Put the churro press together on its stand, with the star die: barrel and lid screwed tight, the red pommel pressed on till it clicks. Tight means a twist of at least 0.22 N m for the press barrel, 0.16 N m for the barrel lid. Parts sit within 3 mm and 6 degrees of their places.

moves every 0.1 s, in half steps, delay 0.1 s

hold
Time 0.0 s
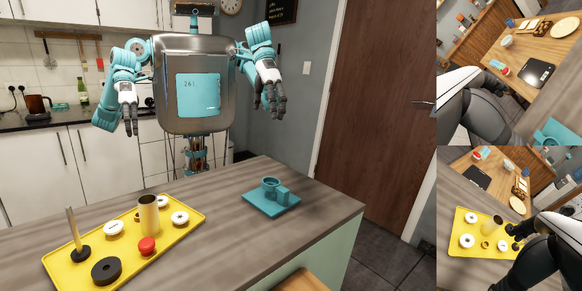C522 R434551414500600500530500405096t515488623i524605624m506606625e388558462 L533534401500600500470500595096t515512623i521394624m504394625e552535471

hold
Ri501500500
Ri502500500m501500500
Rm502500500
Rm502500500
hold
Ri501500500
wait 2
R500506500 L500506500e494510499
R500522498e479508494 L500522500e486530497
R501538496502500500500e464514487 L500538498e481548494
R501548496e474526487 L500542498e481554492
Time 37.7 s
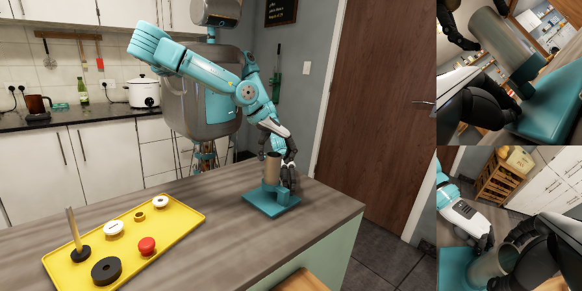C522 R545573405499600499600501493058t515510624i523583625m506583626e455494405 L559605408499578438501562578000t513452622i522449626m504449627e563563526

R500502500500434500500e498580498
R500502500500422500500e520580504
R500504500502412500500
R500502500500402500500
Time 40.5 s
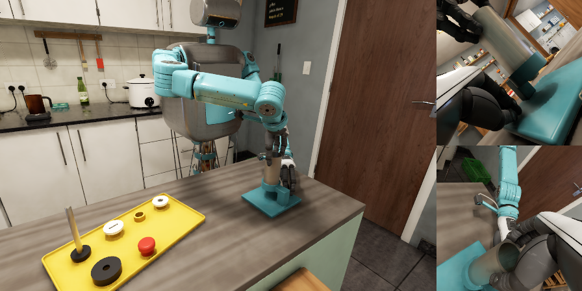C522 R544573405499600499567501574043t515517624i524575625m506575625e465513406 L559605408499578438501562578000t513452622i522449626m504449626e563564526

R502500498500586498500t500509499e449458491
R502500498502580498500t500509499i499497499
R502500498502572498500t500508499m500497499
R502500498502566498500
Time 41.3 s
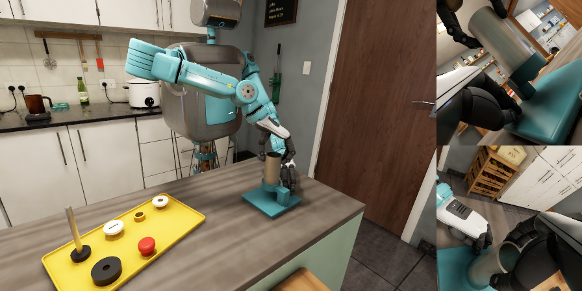C522 R544573405499600500596501471044t514517624i524575625m506576625e452503404 L559605408499578438501562578000t513452622i522449626m504449626e563564526

R503502496500598500500t502510499m500496499e556510506
R503502496500604500500t502509499i499497499m500497499
R503500496500606500500t502508499i499498499
R501500496500606502500t503507499e591514525
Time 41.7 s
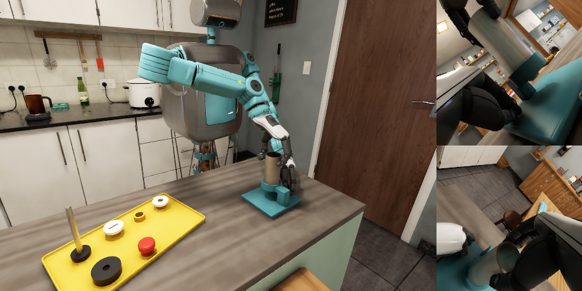C522 R544573405500600501564500423044t514516625i524575625m506575625e462505405 L559605408499578438501562578000t513452622i522449626m504449626e563564526

R501502496500606502500t503508499i500499500
R500502498500606502500t503512498i500498500
R500502498500606502500t503515498i500496500m500496499e584518540
R500502498500600502500m500495499e578494541
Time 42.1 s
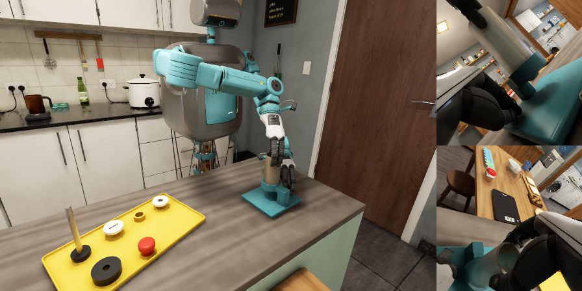C522 R544573405501600500494500400044t514515624i524575625m506575625e479510411 L559605408499578438501562578000t513452622i522449626m504449627e563564526

R498502498500588502500t503513498e570476539
R498500498502562502500
R500500498502530502500t504511499i499497500m500496500
Rm500496499
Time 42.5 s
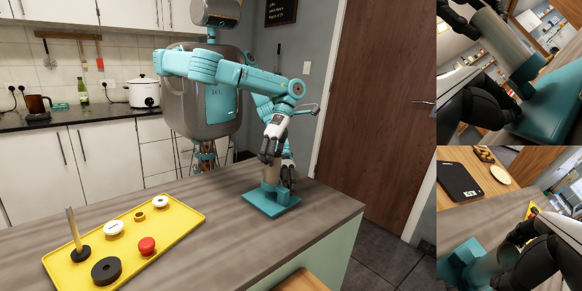C522 R544573405501600500431500428043t514516624i524574625m506575625e492507418 L559605408499578438501562578000t513452622i522449626m504449626e563564526

Rt504510499
Rt504509499i500498499m500496499
Rt502506500i500499500m500498500
Rt501502500m500499500
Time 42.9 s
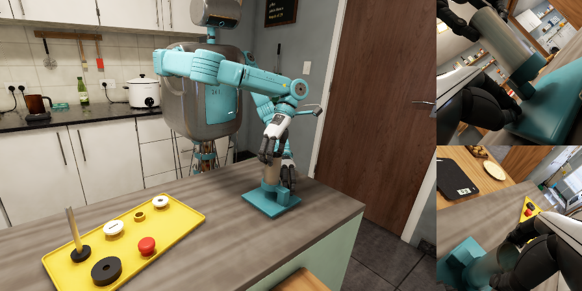C522 R544573405500600499429500430045t514515625i524575626m506576626e492508419 L559605408499578438501562578000t513452622i522449626m504449626e563564526

R500502498502500500500t500499500i500501500m500501500
R500502498502498500500t500499500i500501500m500501500
R500502500502488500500t500498500i500502500m500502500
R500502500500462500500t500498500i500503500m500503500
R500502498500434500500t500495500i500508500m500506500e462476475
R500500498500412502500t501496500i500506500
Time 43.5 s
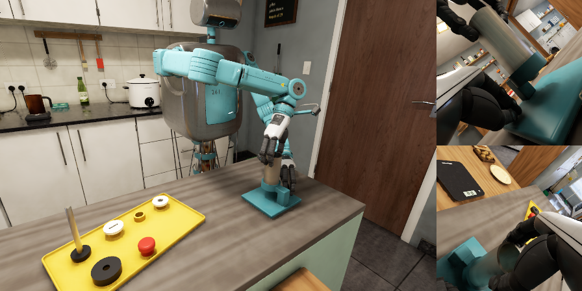C522 R544573405501600500434500425048t514514625i524577626m506577626e490507417 L559605408499578438501562578000t513452622i522449626m504449626e563564526

R500500498502402502500t501498500
R502502500502398500500e427474466
R502500498500396500500
R502500500500396500500
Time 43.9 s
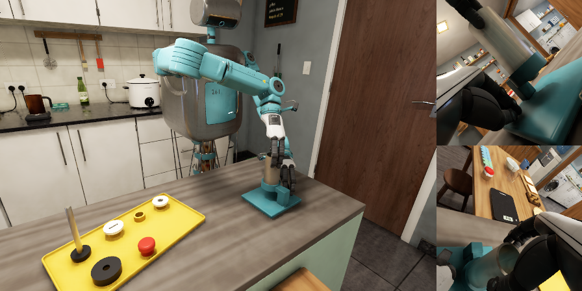C522 R544573404500600500501500400058t515510625i524583626m506583626e478501410 L559605408499578438501562578000t513452622i522449626m504449626e563564526

R500502500502396500500m501501500e415490476
R500502498502396498500
R502500498502400498500
R502498498502414498500e456484496
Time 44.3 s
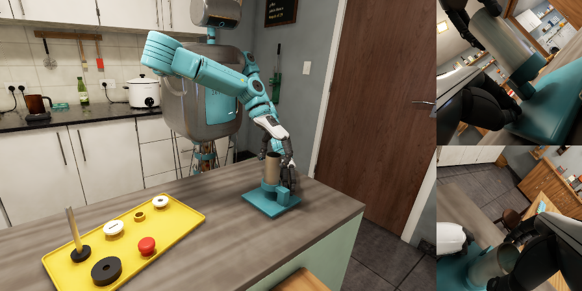C522 R544573405499600500570500429058t515510625i524583626m507583626e461499405 L559605408499578438501562578000t513452622i522449626m504449626e563564526

R502500498502426500500e484474501
R503500496500434500500
R501502496500438498500
R501500496500442498500
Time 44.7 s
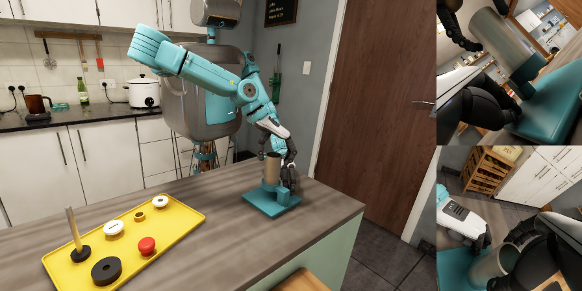C522 R544573405499600500598501478058t515510625i524583626m507584626e455495405 L559605408499578438501562578000t513452622i522449626m504449626e563564526

R503500496500444500500e493550495
R502502498500438502500e497576495
R498502500500426500500e510582500
R498502500500416498500
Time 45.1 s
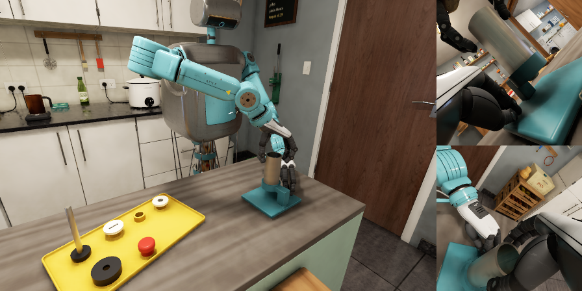C522 R545573405499600500598501521058t515510625i524583626m507584626e454504404 L559605408499578438501562578000t513452622i522449626m504449626e563564526

R500502500500406500500
R502502500500400500500
R502502502500396500500
R500502500498396500500
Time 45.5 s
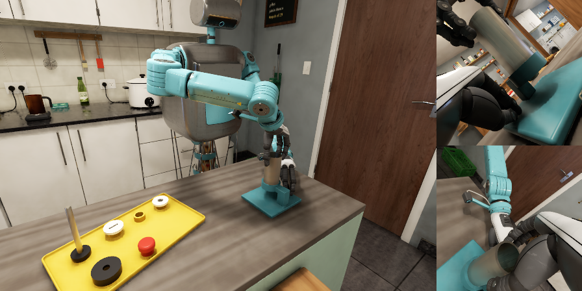C522 R544573405500600500565500576058t515510625i524583626m507584626e465514406 L559605408499578438501562578000t513452622i522449626m504449626e563564526

R500502500498404502500e624494555
R500502500498418502500
R500498498498448502500
hold
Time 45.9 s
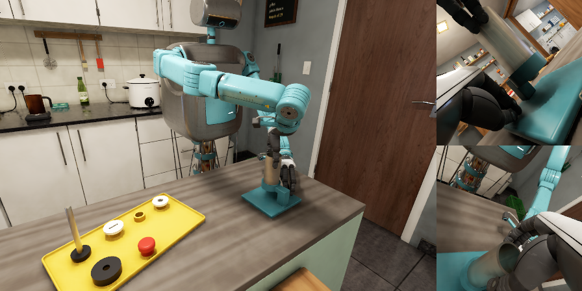C522 R544573406501600501509499600058t515510625i524583626m507584626e489515417 L559605408499578438501562578000t513452622i522449626m504449626e563564526

R499500496495496503500
R501502496
hold
hold
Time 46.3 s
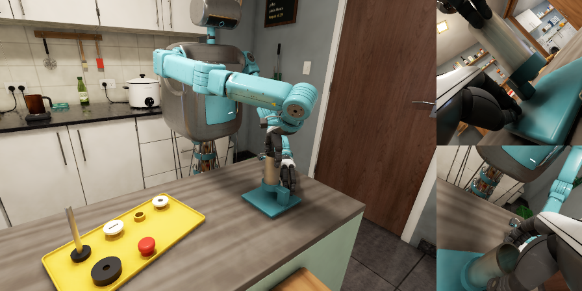C522 R544573406500600500493500600058t515510625i524583626m507584626e493514420 L559605408499578438501562578000t513452622i522449626m504449626e563564526

hold
Rt500505500i500495500m500495500
hold
R500500498500502500500m500495500
Rt500504500i500495500m500495500
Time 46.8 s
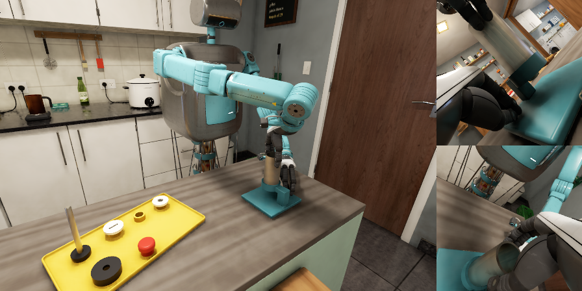C522 R544573405500600500493500600053t515512625i524581626m507581626e494514420 L559605408499578438501562578000t513452622i522449626m504449626e563564526

R500502500500502500500t500504500
R502502500500502500500t500500499i500499500m500499500
R500502500500504500500t501509499i500497500m500496499
R502502498500510500500t501519497i499492499m499492498
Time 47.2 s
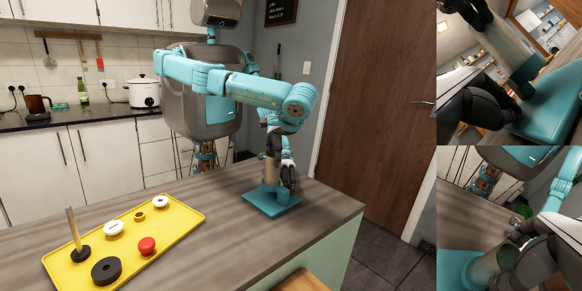C522 R544573405500600500495500600046t515515625i524576626m507576626e493514419 L559605408499578438501562578000t513452622i522449626m504449626e563564526

R502500498500536500500t502522496i499490498m499490497
R502500498500564500500t501518497i499492498m499492498e412494447
R502500498500586498500t501517497i499491498m500491498
R502500498502598498500t500514498i499493499m500493499
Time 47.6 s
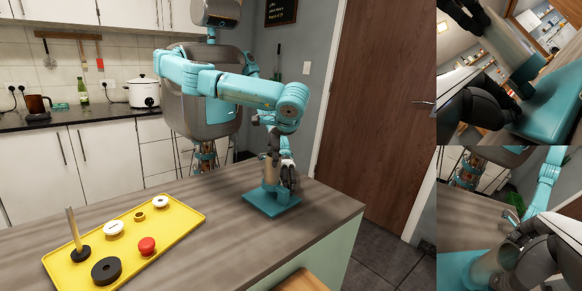C522 R544573405499600499520501598043t515517624i524575625m506575625e483514413 L559605408499578438501562578000t513452622i522449626m504449626e563564526

R503500496502604498500t500513498e388486465
R503500496500602498500t500511499i500495500m500494499
R502500498500592498500t500510499m500495499
R502500498500584498500t500509499i499496499e453456491
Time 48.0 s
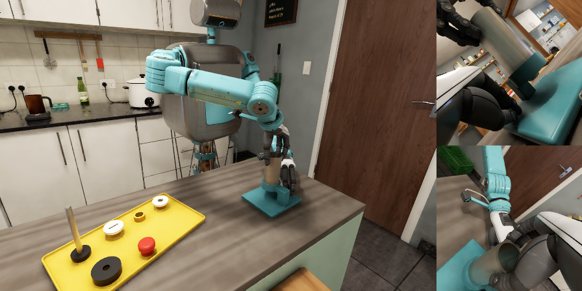C522 R544573405499600499574501567043t515516624i524575625m506575626e460511405 L559605408499578438501562578000t513452622i522449626m504449626e563564526

R503500496500576498500t500507499i499497499m500497499
R503500496502570498500t500506499i499498499e490444500
R502500498502566498500e496464501
R502500498502564500500t501509499i500496500m500496499
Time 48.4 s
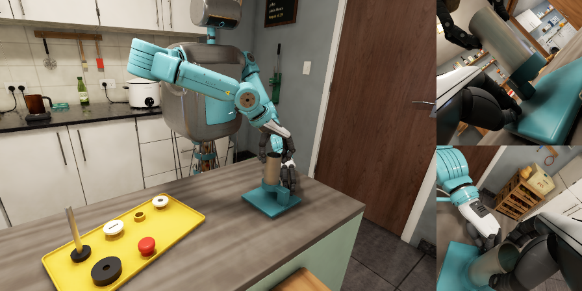C522 R544573405499600499600501509044t515515624i524575625m507575625e453501404 L559605408499578438501562578000t513452622i522449626m504449626e563564526

R500500498500570500500t501512499i500495500m499495499
R500500498500574500500t502513499m499494499
R503500496500582498500t502511499i499495499
R503502496500592498500t502509499i499496499m500495499
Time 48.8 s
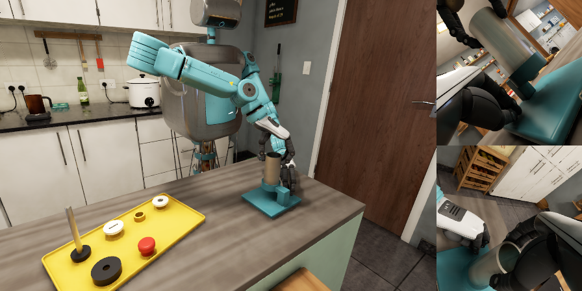C522 R544573405499600500594501467044t514516624i524575626m506575625e454499404 L559605408499578438501562578000t513452622i522449626m504449626e563564526

R503502496500602500500t501507499i499497499m500496499
R501500496500606500500t501507499m500497499e577512514
R500500498500606502500i500498500
R500502498500606502500t502510499i500497500
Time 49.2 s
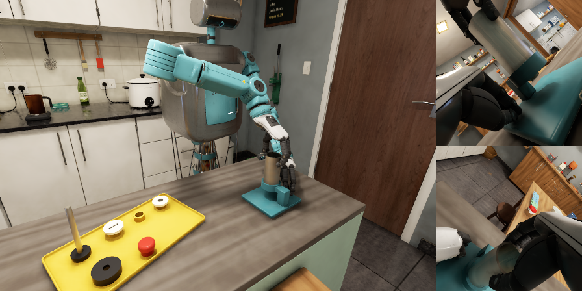C522 R544573405501600501545501411044t514515624i523574625m506575625e465503406 L559605408499578438501562578000t513452622i522449626m504449626e563564526

R500502498500606502500t502511499m500496499e585518534
R500502498500606502500
R500502500500602502500t503510499
R498502500500592502500e564510538
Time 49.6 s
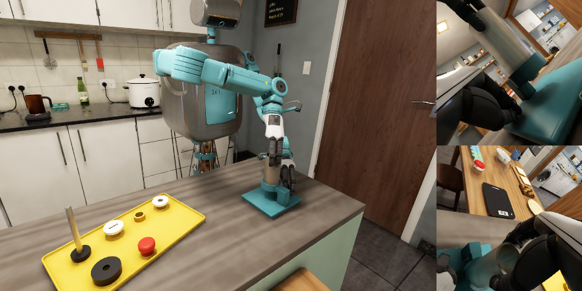C522 R544573405501600500481500402044t514515624i524574625m506575625e482507412 L559605408499578438501562578000t513452622i522449626m504449627e563564526

R498502500502572502500t504509499m500497499e551490532
R500500500502540502500t503508499
hold
hold
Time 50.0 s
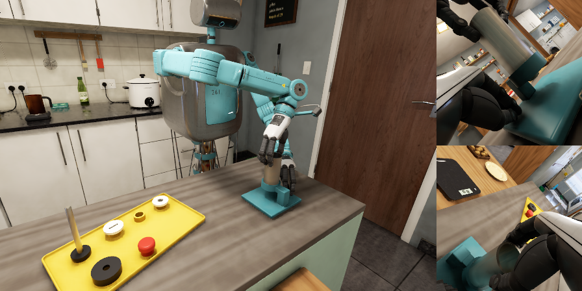C522 R544573405500600500430500429044t514515624i524574626m506575625e492508418 L559605408499578438501562578000t513452622i522449626m504449627e563564526

Rt502507499i499498499
R500502498500498500500t501503500i500499500m500499500
R500502498500496500500t500499500i500501500m500501500
R500500498500490500500
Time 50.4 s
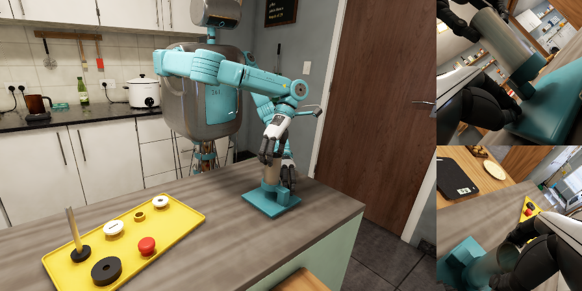C522 R544573405500600500429500430045t515515624i524575625m506575625e492508418 L559605408499578438501562578000t513452622i522449626m504449627e563564526

R502500498500466500500t500498500i500502500m500502500
R502502498502438500500t500498500i500503500m500503500
R500502498502414500500t500496500i500505500m500505500e447472468
R500502498500402500500i500507500m500506500
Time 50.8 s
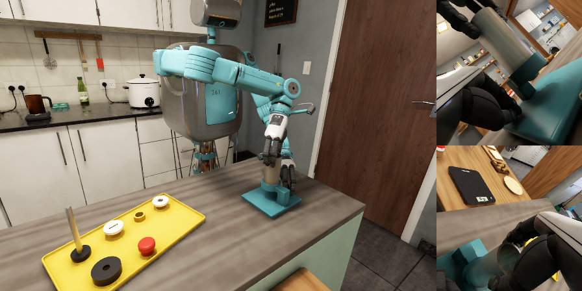C522 R544573405500600500454500411050t515512624i524577625m506578626e488506416 L559605408499578438501562578000t513452622i522449626m504449626e563564526

R502500500500396500500i500505500
R502500500500396500500e419480467
R502500498500396500500
R502502498502396500500t501500500e418482479
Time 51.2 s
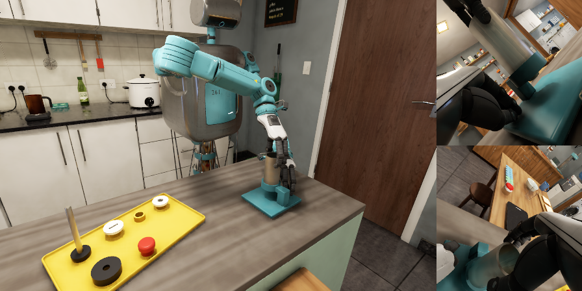C522 R544573405500600499519500402058t515510624i524583626m506583625e474501408 L559605408499578438501562578000t513452622i522449626m504449626e563564526

R500500498502396500500
R500500500502400498500
R500502500502412498500
R502502498502426498500e478474500
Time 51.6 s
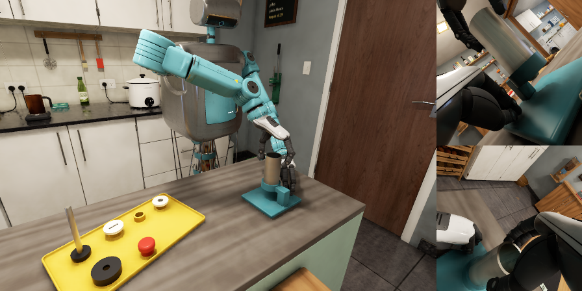C522 R544573405499600500581501441058t515510624i524583625m506583625e458498405 L559605408499578438501562578000t513452622i522449626m504449627e563563526

R503500496502432500500
R503498496500438500500
R503500496500444498500e489526496
R503500496500446498500e483558493
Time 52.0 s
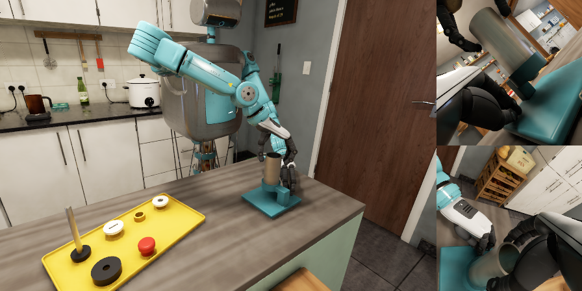C522 R544573405499600500599501488058t515510624i524583625m506583625e456494405 L559605408499578438501562578000t513452622i522449626m504449626e563563526

R500502498500442500500e491576494
R500500500500430500500e508580499
R498502500500418500500e530574505
R498504500500408500500
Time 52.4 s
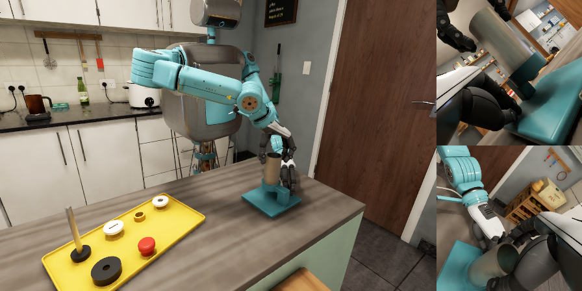C522 R545573405500600500592500538058t515510624i524583625m506583625e454508404 L559605408499578438501562578000t513452622i522449626m504449627e563564526

R500504500500400500500
R502502500500396500500
R502502500498394500500
R500500500498402500500e623492551
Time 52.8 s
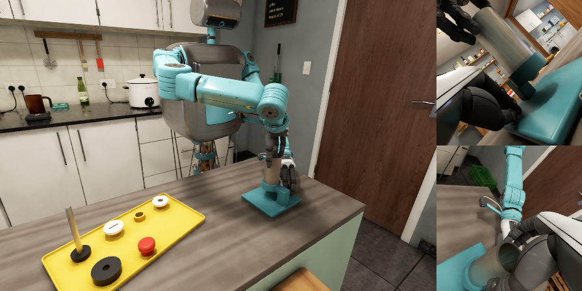C522 R544574405500600501544499590058t515510624i524583625m506583625e470516408 L559605408499578438501562578000t513452622i522449626m504449626e563564526

R500500500498414502500
R500498498496442501500
R500500498495474503500
hold
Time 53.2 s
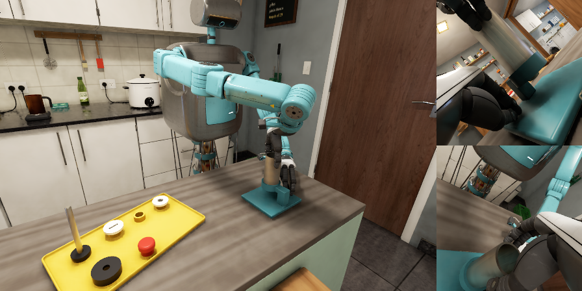C522 R544573406501600501494499600058t515510624i524583625m506583625e492515419 L559605408499578438501562578000t513452622i522449626m504449627e563564526

R501500496498498502500
hold
hold
R500502498500502500500t500504500i500496500m500496500
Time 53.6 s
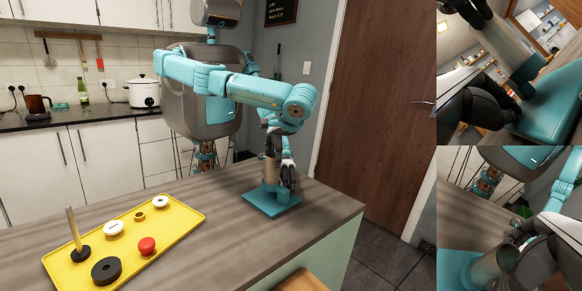C522 R544573406500600500492500600058t515510624i524583625m506583625e494515420 L559605408499578438501562578000t513452622i522449626m504449627e563564526

Rt500506500i500495500m500495500
R500502498500502500500i500495500m500495500
Rt500505500i500495500m500495500
R502500498500502500500t500503500i500499500m500499500
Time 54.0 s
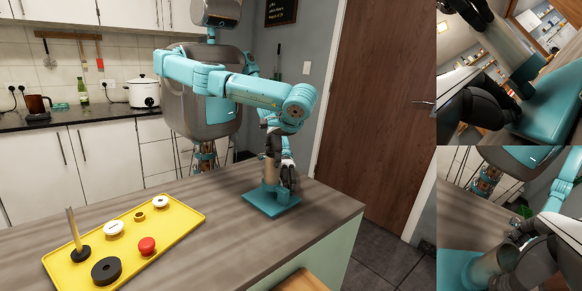C522 R544573406500600500494500600050t515514624i524579626m506579626e493515420 L559605408499578438501562578000t513452622i522449626m504449626e563564526

Rt500512498i500495499m500495498
R502500500500504500500t501522496i499491498m500491497
R500500500500510500500
R502500500500536500500t501522496i499489499m500490498e448496464
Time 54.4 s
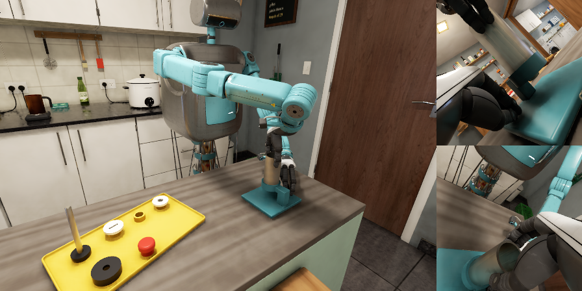C522 R544573405500600500496500600043t515517624i524575625m506575625e492515419 L559605408499578438501562578000t513452622i522449626m504449626e563564526

R502500500500566500500t502520496i499491499m500491498
R502500498500588500500t501518497i499492499m500492499
R502500498502600498500t501516498i499494499m499493499e380494454
R502500498502606498500t501513498i499495499m499494499
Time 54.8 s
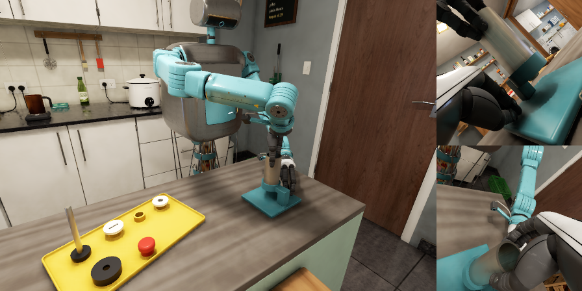C522 R544573405499600499536501593043t515517624i524575625m507575625e476515410 L559605408499578438501562578000t513452622i522449626m504449627e563564526

R502500498500606498500t501511498i499496499m500496499
R504500499500596498500t501509498e428466485
R504500499500584498500t500508499i500497500m500497499e457438492
R504500499502576498500t500510499e488422498
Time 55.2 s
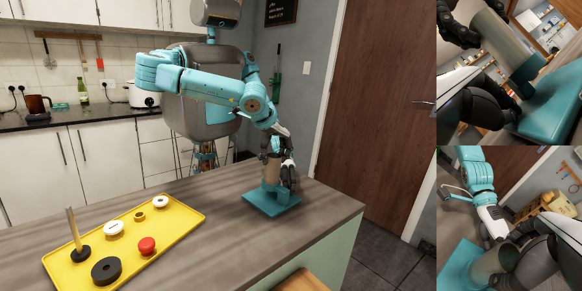C522 R544574405499600499593501538044t516516624i524575625m507575625e456510404 L559605408499578438501562578000t513452622i522449626m504449626e563564526

R502500498502568498500t501513499i499496500m500496500
R502500498502560498500m500496499
R502500498502556498500t501512498
R502502498500560500500t501510499i500496499
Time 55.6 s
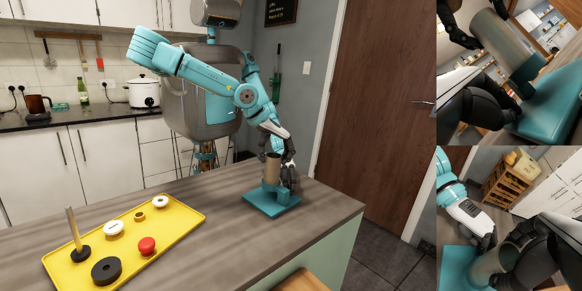C522 R544574405500600500600500492044t515516624i524575626m507575625e455496404 L559605408499578438501562578000t513452622i522449626m504449626e563564526

R502502498500570500500t501509499i500497499m500497499
R503500496500580500500e524508502
R503500496500590500500 Le500498498
R503500496500600500500t502511498i499496499m499495499
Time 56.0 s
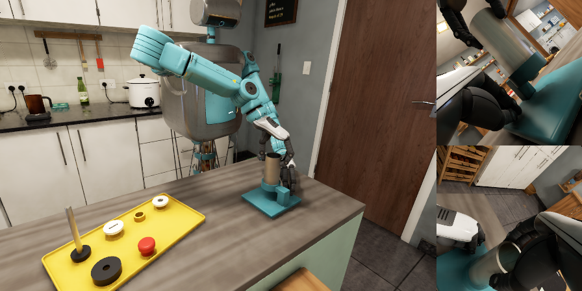C522 R544574405499600500582501443044t515516624i524575625m507576625e457496405 L559605408499578438501562578000t513452622i522449626m504449627e563563526

R503502496500606500500t502512498e575514514
R503500496500608500500i499496500
R501500496500610502500t503514498i500496500e588516528
R501500496500608502500
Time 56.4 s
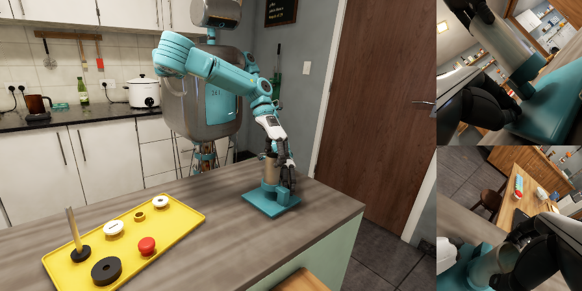C522 R544574405501600501521500402044t515516624i523575625m506575625e471498408 L559605408499578438501562578000t513452622i522449626m504449627e563565526

R500500498500600502500t503514498e575522534
R500502498500588502500t503513498
R498502500500558502500t504512499
Rt505510499i499498499m500496499
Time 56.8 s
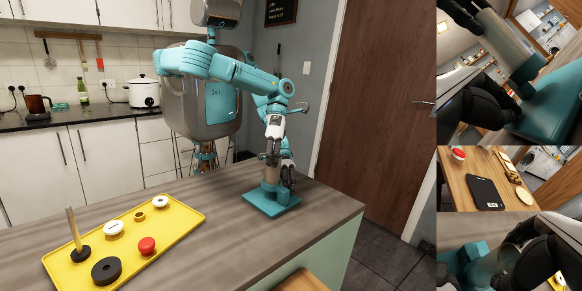C522 R544574405501600500462500408043t513516624i524574625m506575625e486503414 L559605408499578438501562578000t513452622i522449626m504449627e563564526

hold
Rt506509499m500497499
Rt506510499i499497500
R500502498502504500500t506516498i499493500m500494499
R500502498500508500500t507527494i498488498m500488497
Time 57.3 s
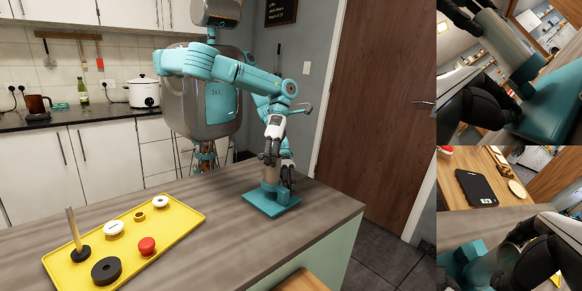C522 R544574405500600500453500412044t514516624i524575625m506575625e488504415 L559605408499578438501562578000t513452622i522449626m504449627e563564526

R500502498500514500500t507534491i498484497m500485496
R500502498500526500500
R500502498500536500500t508535490i498483496m499484495
R500502498500538500500t510534490i497484496m499485495e523506516
